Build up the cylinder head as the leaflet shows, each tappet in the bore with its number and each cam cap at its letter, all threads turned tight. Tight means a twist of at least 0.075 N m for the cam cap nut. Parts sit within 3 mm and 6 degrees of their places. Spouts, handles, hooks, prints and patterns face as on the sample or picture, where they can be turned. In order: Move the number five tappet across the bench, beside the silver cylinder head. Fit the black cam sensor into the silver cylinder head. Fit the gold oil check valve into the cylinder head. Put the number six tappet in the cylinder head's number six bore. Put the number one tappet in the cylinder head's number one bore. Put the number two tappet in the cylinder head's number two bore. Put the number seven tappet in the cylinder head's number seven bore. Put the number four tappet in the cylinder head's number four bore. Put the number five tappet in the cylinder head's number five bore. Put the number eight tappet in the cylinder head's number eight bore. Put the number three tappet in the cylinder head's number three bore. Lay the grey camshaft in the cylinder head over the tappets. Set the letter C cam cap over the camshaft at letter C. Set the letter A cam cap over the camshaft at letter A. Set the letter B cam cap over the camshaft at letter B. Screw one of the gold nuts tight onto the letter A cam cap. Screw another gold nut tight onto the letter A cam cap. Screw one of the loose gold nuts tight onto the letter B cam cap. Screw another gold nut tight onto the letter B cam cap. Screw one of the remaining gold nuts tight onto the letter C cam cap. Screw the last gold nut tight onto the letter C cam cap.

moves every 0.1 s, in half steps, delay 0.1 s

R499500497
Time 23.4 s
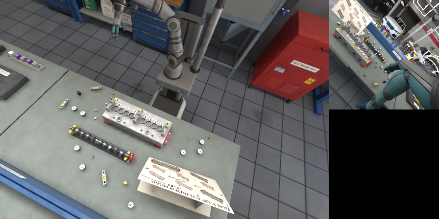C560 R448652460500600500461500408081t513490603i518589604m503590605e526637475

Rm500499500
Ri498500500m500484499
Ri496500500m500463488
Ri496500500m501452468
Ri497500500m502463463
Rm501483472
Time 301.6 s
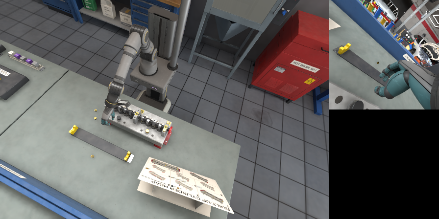C560 R435711343500600501440501420024t513521604i520558605m505558605e475636433

R384564478
R386566478498504499500
R387568481
R393570482498504499500
R400568483499504502500
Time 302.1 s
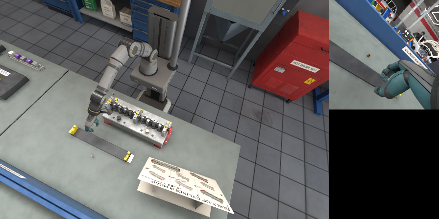C560 R411726338501600500438501422024t513521604i520558605m505558605e461651424

R418558485
R441546489
R468526493
R486512498
hold
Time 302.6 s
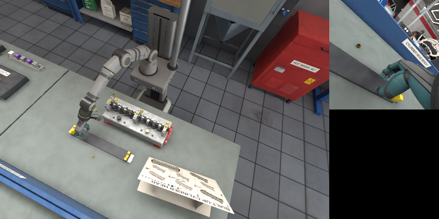C560 R399735336500600500437500423024t513521604i520558605m505558605e453662420

hold
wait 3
R502498501
hold
hold
hold
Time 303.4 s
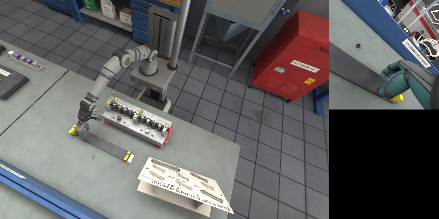C560 R399735336500600500437500423024t513521604i520558605m505558605e453663420

B501501500
B504507500
B511519500
B519533500
B526545500
B529551500
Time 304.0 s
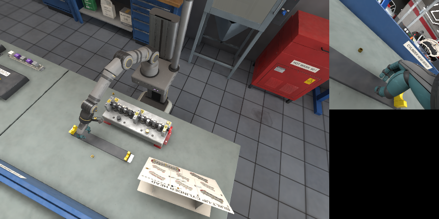C560 R405735327500600500437500423024t513521604i520558605m505558605e461663409

B529551500
B527547500
B522539500
B515527500
B507512500
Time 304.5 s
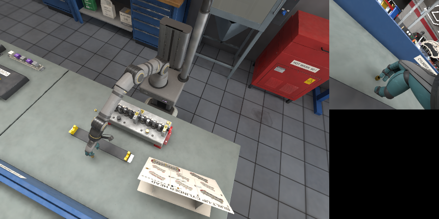C560 R420735306500600500437500423024t513521604i520558605m505558605e474663391

hold
hold
hold
hold
hold
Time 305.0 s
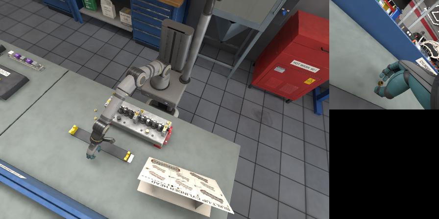C560 R421735303500600500437500423024t513521604i520558605m505558605e476663388

hold
R482498496
R464498492
R453504491500502500500
R456510490
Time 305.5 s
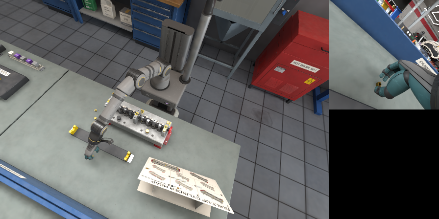C560 R418735302500600500437500423024t513521604i520558605m505558605e475665387

R470508494
hold
hold
hold
hold
R502516501500492500500
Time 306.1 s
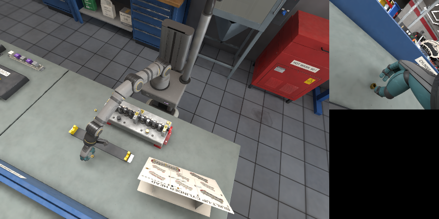C560 R413736301500600500436500423024t513521604i520558605m505558605e472673386

R502530501500484500500
R502542501500484500500
R499540502
R499528502
hold
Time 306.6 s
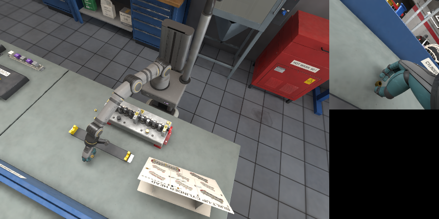C560 R413743302500600500442500418024t513521604i520558605m505558605e470677386

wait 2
Rt500503500i500498500m500498500
R500498500t500505500i500496500m500495500
hold
Rt500504500i500496500m500495500
Rt500503500i500496500m500495500
